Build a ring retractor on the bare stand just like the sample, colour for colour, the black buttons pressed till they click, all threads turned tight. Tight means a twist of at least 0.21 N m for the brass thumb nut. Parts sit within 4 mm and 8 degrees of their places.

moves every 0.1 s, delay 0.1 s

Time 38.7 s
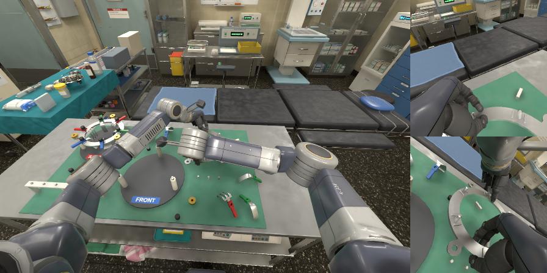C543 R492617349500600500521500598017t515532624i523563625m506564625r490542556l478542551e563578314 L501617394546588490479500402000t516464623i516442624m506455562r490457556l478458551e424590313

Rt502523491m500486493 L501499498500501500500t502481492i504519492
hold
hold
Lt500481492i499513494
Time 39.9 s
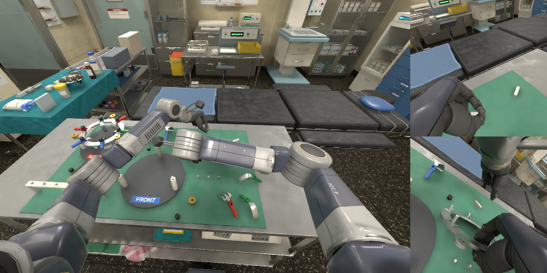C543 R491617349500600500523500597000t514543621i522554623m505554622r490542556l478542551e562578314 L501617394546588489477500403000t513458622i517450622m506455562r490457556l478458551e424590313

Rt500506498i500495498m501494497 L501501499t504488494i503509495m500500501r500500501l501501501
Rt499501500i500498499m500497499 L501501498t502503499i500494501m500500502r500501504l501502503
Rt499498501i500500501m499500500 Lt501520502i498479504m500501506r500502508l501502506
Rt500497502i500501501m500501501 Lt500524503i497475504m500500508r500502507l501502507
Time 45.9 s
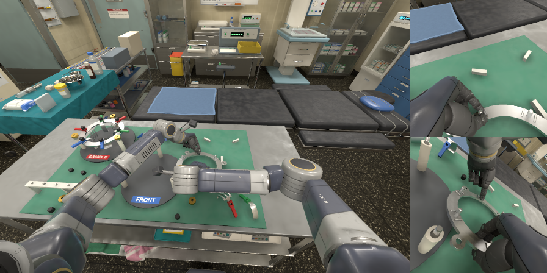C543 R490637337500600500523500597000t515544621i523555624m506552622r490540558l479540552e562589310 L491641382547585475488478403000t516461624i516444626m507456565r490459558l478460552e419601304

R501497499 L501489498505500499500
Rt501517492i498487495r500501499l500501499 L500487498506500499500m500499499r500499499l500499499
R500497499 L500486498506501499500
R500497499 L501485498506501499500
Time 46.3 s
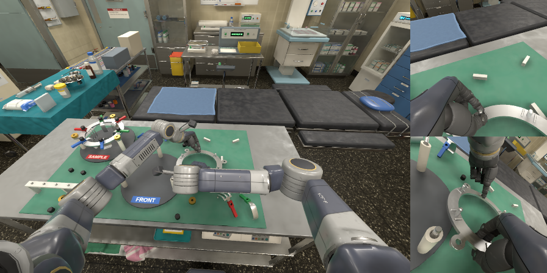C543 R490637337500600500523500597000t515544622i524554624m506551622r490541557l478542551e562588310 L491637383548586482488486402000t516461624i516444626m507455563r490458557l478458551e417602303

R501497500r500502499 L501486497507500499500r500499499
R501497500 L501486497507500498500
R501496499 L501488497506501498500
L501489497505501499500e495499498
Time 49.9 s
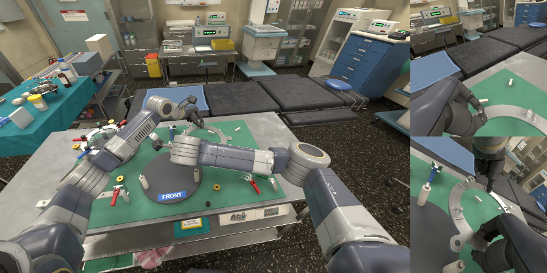C543 R493617349503600506526493596000t515543622i525553623m506549621r490543556l478542551e561578314 L495609394552585497485506401000t516461624i516444626m507455563r490457556l478458551e418591310

B480567456
B479568456
B479568456
B480566457
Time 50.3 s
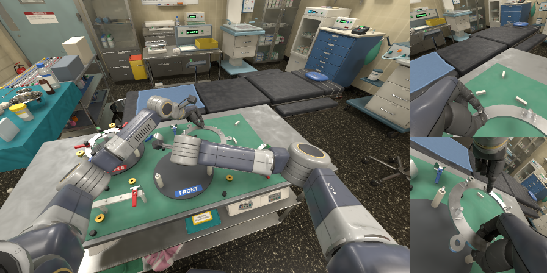C543 R493617349503600506526493596000t515543622i525553623m506549621r490543556l478542551e562578314 L495609394552585497485506401000t516461624i516444626m507455563r490457556l478458551e418591310

B481563458
B481560460
B482556463
B484552466
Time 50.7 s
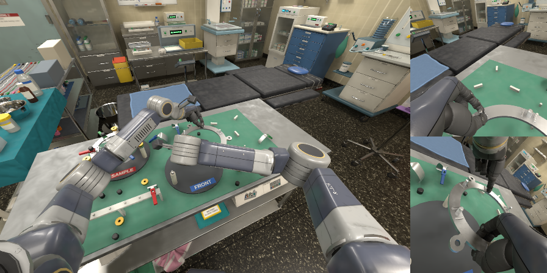C543 R493617349503600506526493596000t515543622i525553623m506549621r490543556l478542551e564578315 L496609394552585497485506401000t516461624i516444626m507455563r490457556l478458551e420591310

B486547469
B487541473
Rt500517493i496488495m500493496 B488534477
B490528482
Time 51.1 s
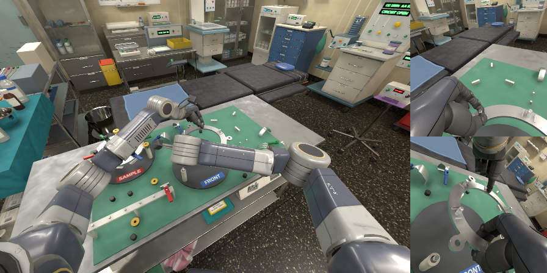C543 R493617349503600506526493596000t515543622i524553623m506549621r490543556l478542551e563578314 L496609394552585497485506401000t516461624i516444626m507455563r490457556l478458551e419591310

B493521486
B496514491
B498507495
hold
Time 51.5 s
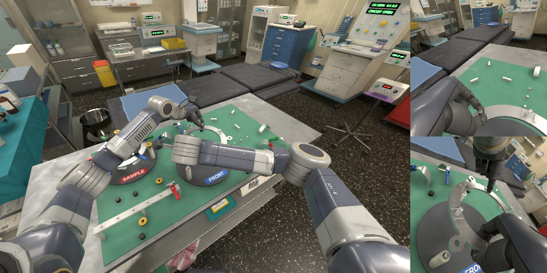C543 R493617349503600506526493596000t516542622i523553623m508549621r490543556l478542551e563578314 L496609394552585497485506401000t516461624i516444626m507455563r490457556l478458551e419591310

hold
hold
hold
Rt499519492i497489496
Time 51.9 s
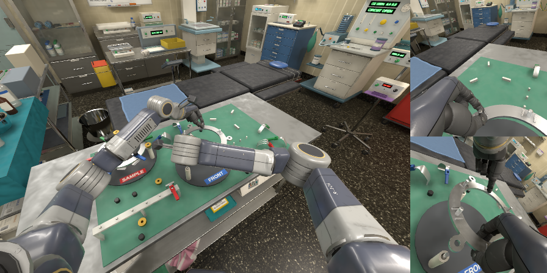C543 R493617349503600506526494596000t516542622i523553623m508549621r490543556l478542551e561578314 L495609393552585497485506401000t516461624i516444626m507455563r490457556l478458551e418591310

hold
hold
hold
R502503498 L502503497
R502508497500500501500 L502508496500500501500
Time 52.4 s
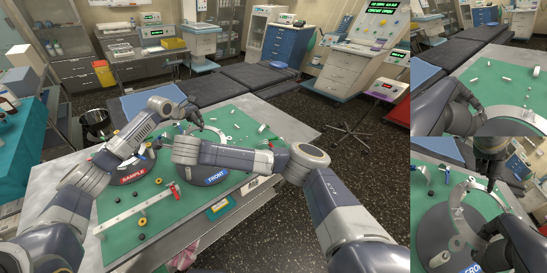C543 R493617349503600506526494596000t516542622i522554624m508549621r490543556l478542551e562578313 L496609393552585497485506401000t516461624i516444626m507455563r490457556l478458551e418592310

R503511496 L503511496
R504511497 L503511496
R504510497t498518492m497492495 L503510496
R502506497500499501500 L502507497500500501500
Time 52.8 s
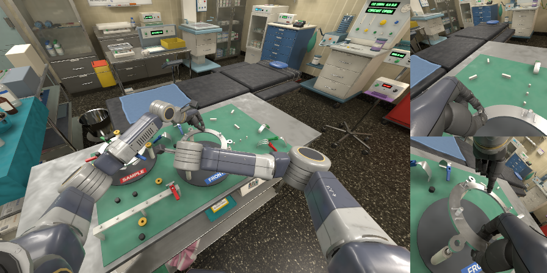C543 R494623348502600506526494596000t515543622i522554624m506549621r490543556l478542551e564582312 L497615392551586497486505401000t516461624i516444626m507455563r490457556l478458551e419594308

R501502498
R501500498500500500500 L500499498
L500498498
hold
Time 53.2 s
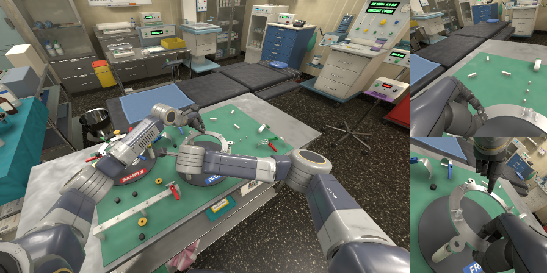C543 R494624348501600506526494596000t513543622i522554624m503548620r490543556l478542551e564583312 L497616392551586497486505401000t516460624i516445626m507455563r490457556l478458551e419595308

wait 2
R502498499
hold
R502499499
hold
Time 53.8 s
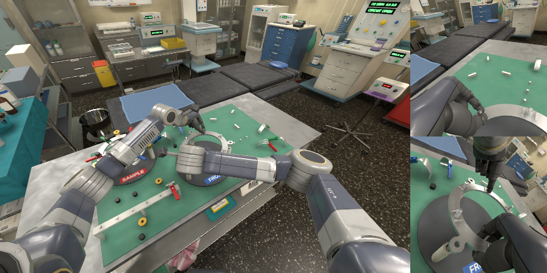C543 R494624348501600506525494597000t513543622i522554624m503548620r490543556l478542551e565583312 L497616392551586497486505401000t516460624i516445626m507455563r490457556l478458551e419595308

hold
hold
R500498499501501502500 L500497498501501502500
R499498499501501504500 L500496498501501504500
R498498499501501504500 L501496498501501504500
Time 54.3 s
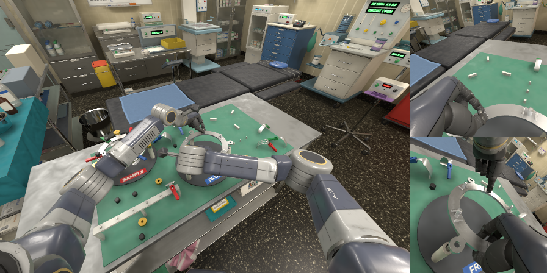C543 R494624348499600507526494596000t513543622i522553624m503548620r490543556l478542551e566584311 L497616392549587498485506401000t517460624i516445626m507455563r490457556l478458551e419594309

R499498499501501504500 L501496498501501504500
R500498499t500517494i499488495
hold
R500498499
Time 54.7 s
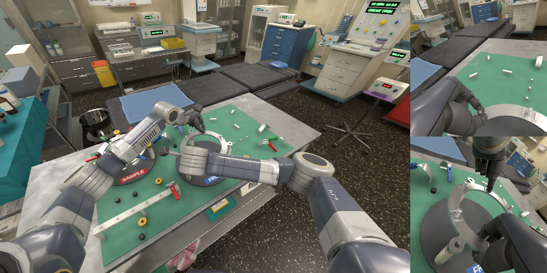C543 R493624348495600508527494596000t513542623i523553624m503548620r490543556l478542551e566584311 L497616392545589499484506401000t517460624i516445626m507455563r490457556l478458551e419593309

Rt500518492
hold
R500500499 L500500498
R500502499500501500500 L501503499500501501500
R500503499e500500500 L501503499
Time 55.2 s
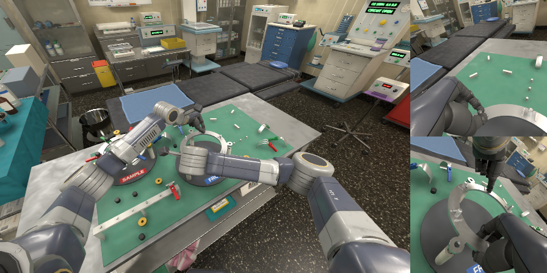C543 R493625348495600508527494596000t513543622i523553624m503548620r490543556l478542551e566585311 L497616392545589499484506401000t517460624i516445626m507455563r490457556l478458551e419593309

R501503499e501499500 L500502498
R501503499e502500500 L500502498
R501503498e501500500 L500502498
Re501500500 L500501498
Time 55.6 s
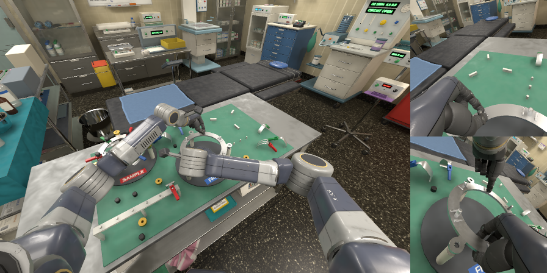C543 R493627348495600507528494596000t513543622i523553624m503548620r490543556l478542551e566585311 L497618392544590499484506402000t517460624i516445626m507455563r490457556l478458551e420594309

hold
hold
Rt500517493i497488495m502492495
R500499499t500515494i498490495m502493495 Lt501478490i505526487
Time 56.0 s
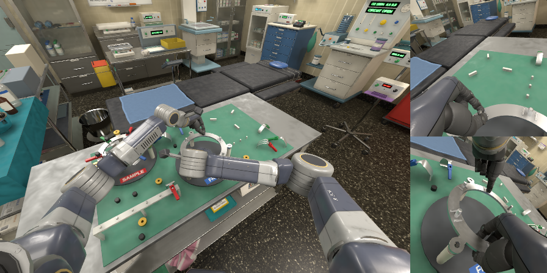C543 R493627348495600507528494596000t513543622i523553624m503548620r490543556l478542551e566585311 L497619392544590499484506402000t517460624i516445626m507455563r490457556l478458551e420594309

R500501499t499512496i498491497m501495497 L500500498t500481492i504523489
R500503499t498511496i499492497m500497498 L500503498t500483493i504521491
R500504499t498510496m500498498 L500504498t499485494i503519492
R500505499t499507497i499493497m500499499 L500504498t500489496i502514494
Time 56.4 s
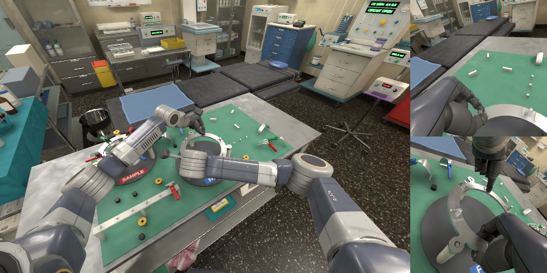C543 R493629348495600507528494596000t514542623i523554624m506548620r490543556l478542551e566586310 L497620392544590499484506402000t516460624i516444626m507455563r490457556l478458551e420595309

R500503499t499502499i499498499 L500502498t500496499i501505499
R500501499t500499500i500501500m499500500 L500500498t501501500i501499500
Rt500498500i500502500m500502500 L500499499t501502500i501498500
Rt500497500i500503500m500503500 L500499499t500504500i500496500
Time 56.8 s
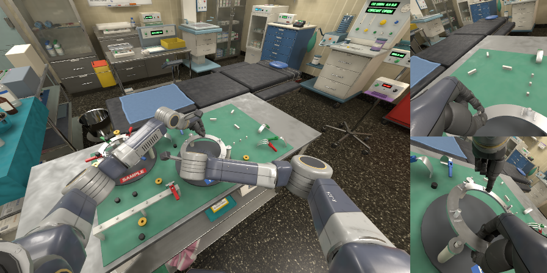C543 R493630348495600508528494596000t515540623i523555624m505549620r490543556l478542551e566586310 L497621392544590498484506402000t516461624i517444626m507455563r490457556l478458551e420595308

Rt500497500i500504500m500504500 Lt500504500i499495500
Rt500486501i500513501m500515503r500498504l500498504 Lt499510500i498490499m500502503r500500503l501502504
Rt500484501i500515501m501519504r500499504l500499503 Li499492500m500501503r500501504l500501503
Rm501516504r500498508l501498506 Li499495500m499501507r500502507l501502505
